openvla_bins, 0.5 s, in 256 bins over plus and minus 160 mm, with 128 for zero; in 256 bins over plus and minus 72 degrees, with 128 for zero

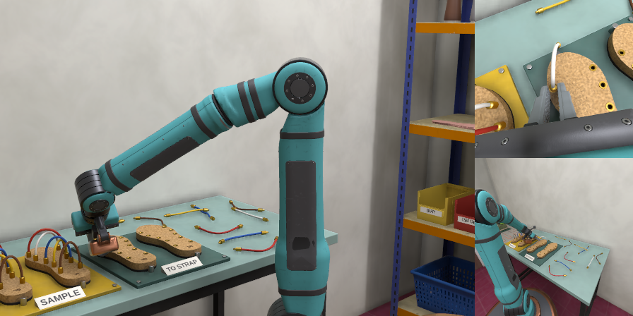R -378 217 1713, -16 62 77, 91 -20 35, 14. Camera 627, 1 -98 -21

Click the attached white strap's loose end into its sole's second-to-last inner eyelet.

129 125 125 126 128 127 57
